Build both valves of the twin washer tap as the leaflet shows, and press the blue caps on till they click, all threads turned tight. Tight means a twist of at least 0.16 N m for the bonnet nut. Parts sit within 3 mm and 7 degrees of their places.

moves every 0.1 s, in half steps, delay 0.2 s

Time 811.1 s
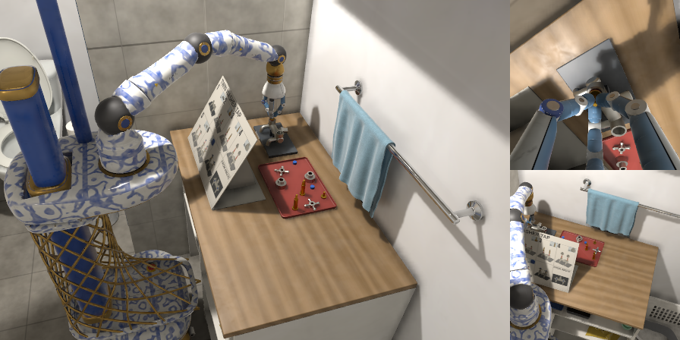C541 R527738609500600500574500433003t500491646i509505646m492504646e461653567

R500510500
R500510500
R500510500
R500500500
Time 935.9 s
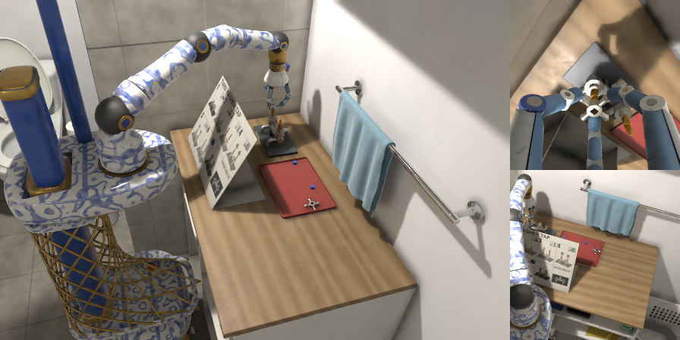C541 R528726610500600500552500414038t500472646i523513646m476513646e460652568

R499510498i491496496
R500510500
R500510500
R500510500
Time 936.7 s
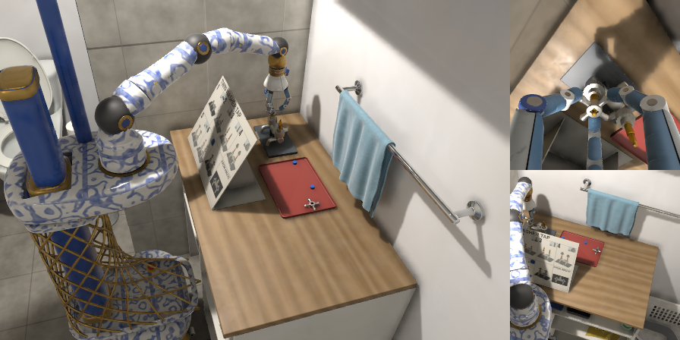C541 R528731610500600500552500415038t500472646i523513645m476513646e460654568

hold
hold
hold
hold
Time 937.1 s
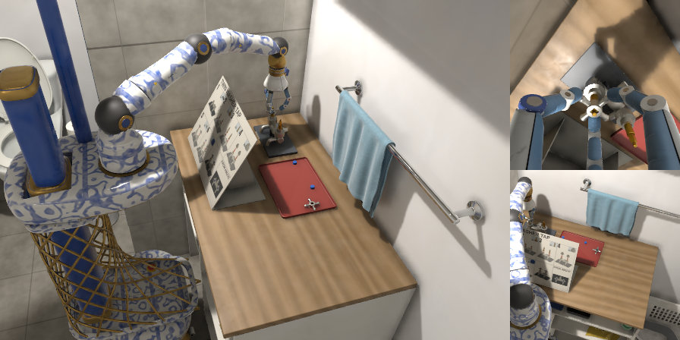C541 R528731610500600500552500414038t500472646i523513645m476513646e460654568

hold
Rt500504499i496498499m505497498
Rt500501500i499500500m501500500
Rt500499500i501500500m499500500
Rt500498500i501501500m499501500
Rt500498500i502501500m498501500
Rt500497500i502501500m498501500
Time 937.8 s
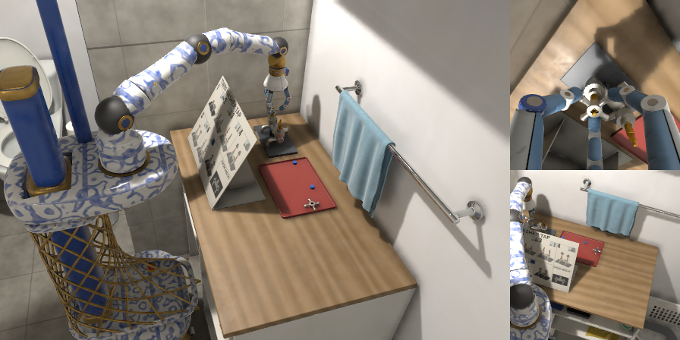C541 R528731610500600500552500415040t500471646i524514646m475514646e460654568

Ri502501500m497501500
Rt500498500i503502500m497502500
Rt500498500
Ri503501501
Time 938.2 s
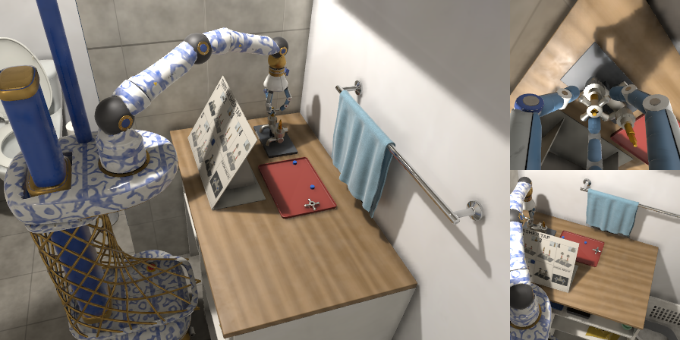C541 R528731610500600500552500415046t500468646i526515646m472515646e460654568

Ri502501501m499501500
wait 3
R500492500
R500482500
R499466498500498500500
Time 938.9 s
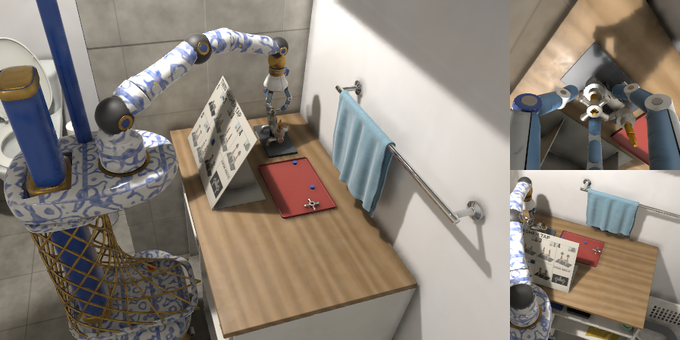C541 R528731610500600500552500415052t500466646i529517647m470517647e460654568

R501448496500496500500
R504444478500492500500
R507452448498490501500
R510472422498488501500
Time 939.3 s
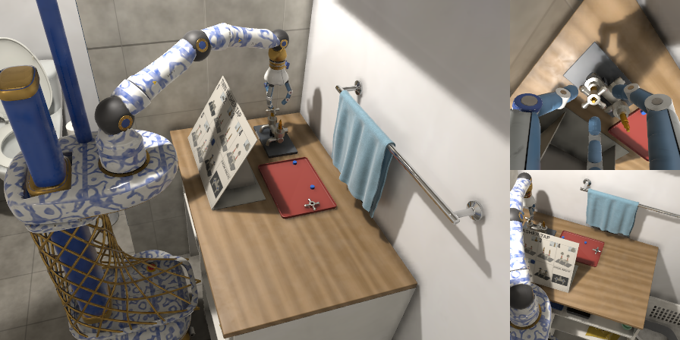C541 R528724610501600500553500415052t500466646i530517647m470517647e460651567

R511496405500486500500
R513516396500486500500
R512526394498488501500
R513528396498488501500
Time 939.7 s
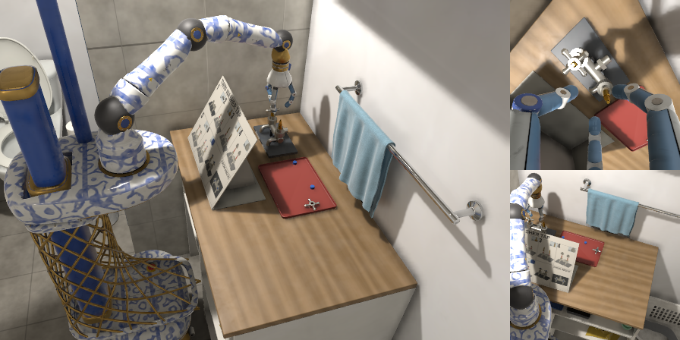C541 R531719593501600501562500421052t500466646i529517647m470517647e458639561

R513528398498486501500
R515526397500486500500
R518528399500488500500
R522528399498488501500
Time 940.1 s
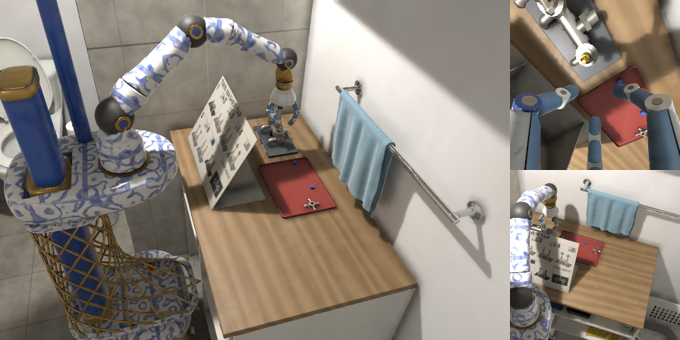C541 R533724573501600500568500427052t500466646i529517647m470517647e460633553

R529530402498486501500
R534530404500486500500
R539528405500488500500
R543528408500488500500
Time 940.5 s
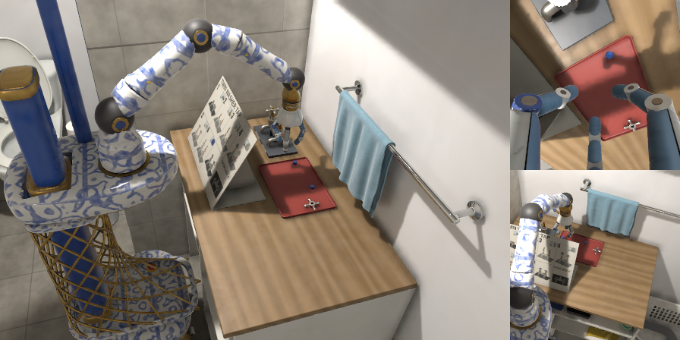C541 R539731549500600500576500435052t500466646i529517647m470517647e466632543

R546528409500486500500
R546530409500486500500e539544457
R546530409499488498500
R545530414499488498500
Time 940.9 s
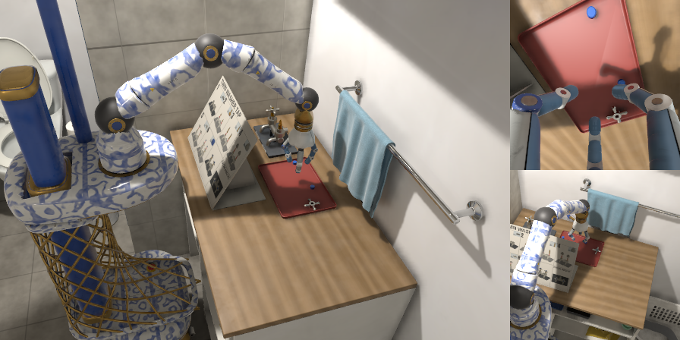C541 R548737529500600501582501443052t500466646i529517647m470517647e474639533

R544530416499486498500
R537532428499488498500
R529534443500490500500
R520532463
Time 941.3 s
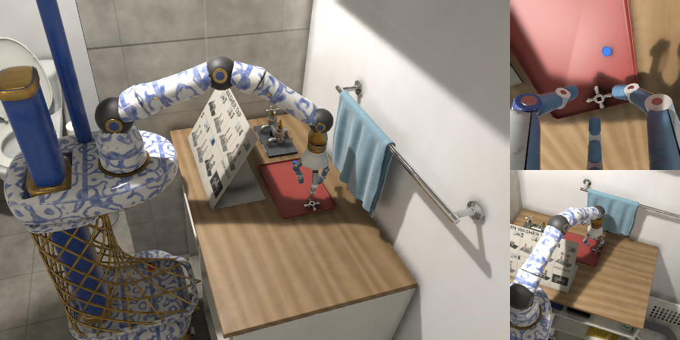C541 R558744510500600500587500451052t500466646i529517647m470517647e483650522

R508528483499498498500
R501520498
hold
hold
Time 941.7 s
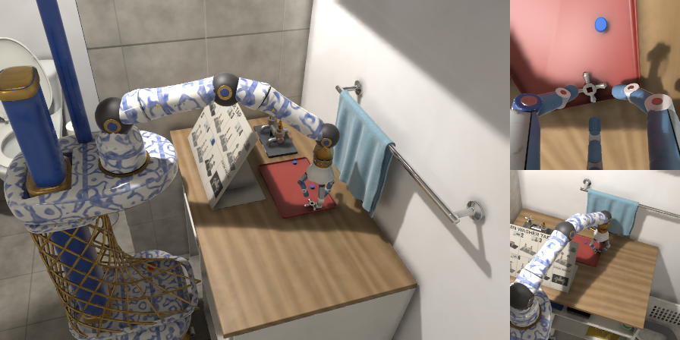C541 R561750503500600500589500454052t500466646i529517647m470517647e486659516

hold
R498496501500486500500t500502500i498499500m502499500
R497494503500468500500i496498499m504498499
R493490504500452500500t500505499i492495498m508496498
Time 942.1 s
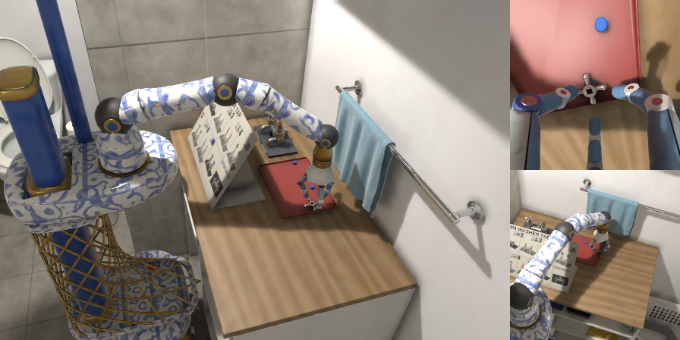C541 R561751504500600500590500455052t500466646i529517647m470517647e486660516

R488488503500440500500t500500501i499499500m501500500
R487486504500434500500t500503499i496498499m504498499
R485486506500432500500t500499501i503502501m497502501
R485498506501432502500m498501501
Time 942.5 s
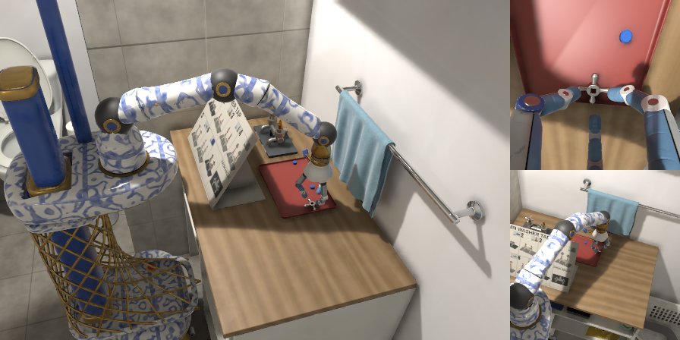C541 R560749505501600500600499492043t500469646i525514646m475514646e485656515

R491508505499434502500
R496514501498446501500t500499500
R498514501500460500500
R498510501500478500500
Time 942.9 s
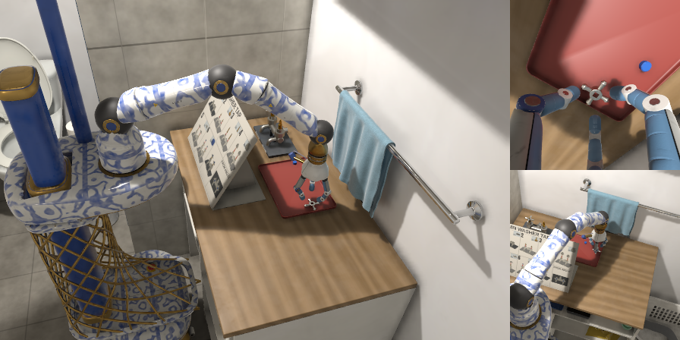C541 R557749506501600500591500541046t500469647i527515646m473515647e484652513

R500506500
hold
hold
hold
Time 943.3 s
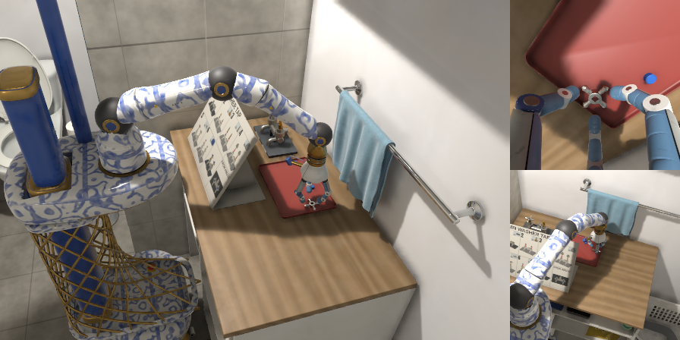C541 R557751506501600500585500553046t500468647i527516646m473516647e484653512

R500510500
R498520501
R498528501
R500528500
R500522500
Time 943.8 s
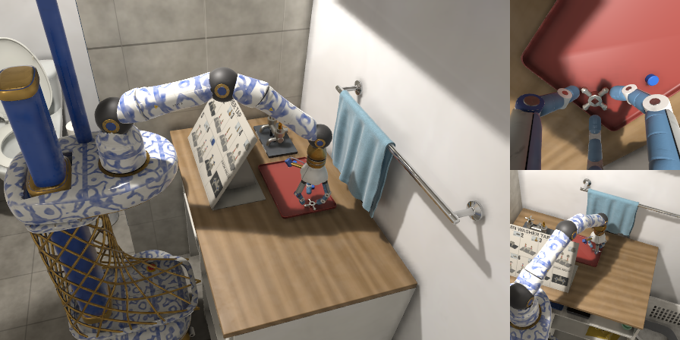C541 R557753506501600500585500553046t500468647i527516646m473516647e485654512

R500514500
hold
hold
Rt500503500i498499500m502499500
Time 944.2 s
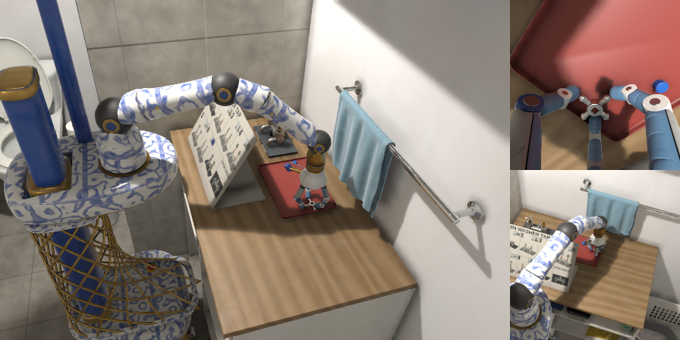C541 R557758506501600500585500553046t500468647i527516646m473516647e486657512

Rt500505500i496498500m504498500
hold
Rt500504500i496498500m504498500
Rt500502499i497498499m503498499
Rt500505498i493496497m507496497
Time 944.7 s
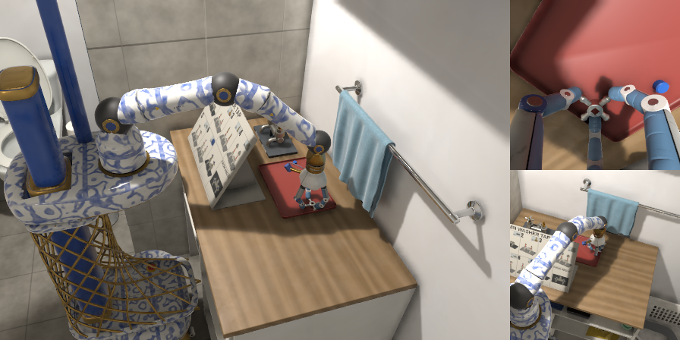C541 R557758506501600500585499553040t500472647i525514647m476514647e486657512

Rt500509497i489494496m511493495
hold
R500498500t500508497
R500488500i490495496
R499474502
R495462518
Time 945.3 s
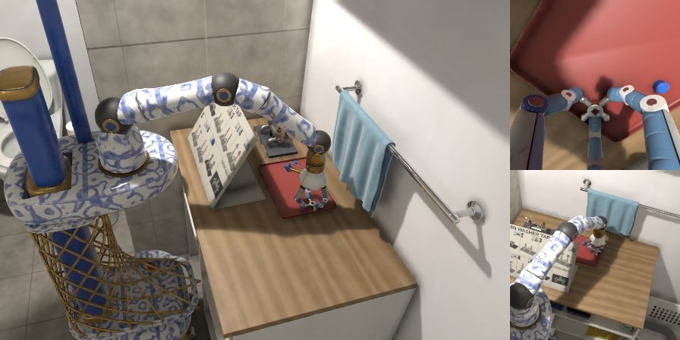C541 R557758506501600500585500553038t500473646i524513646m476514646e486657512

R488456537
R483450561
R475450578
R471452592
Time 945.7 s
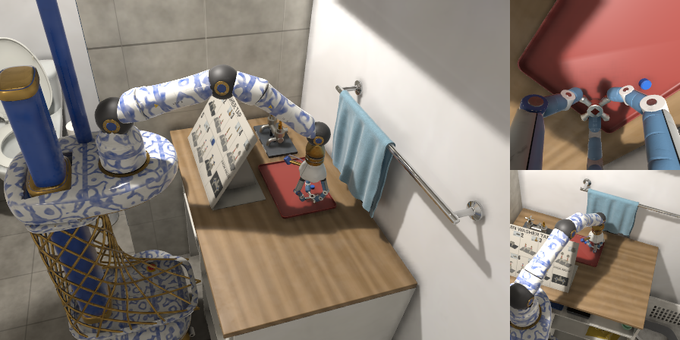C541 R556751510501600500585499553038t500473646i524513646m476513646e484651514

R470454596
R471454598
R471454598
R469454599
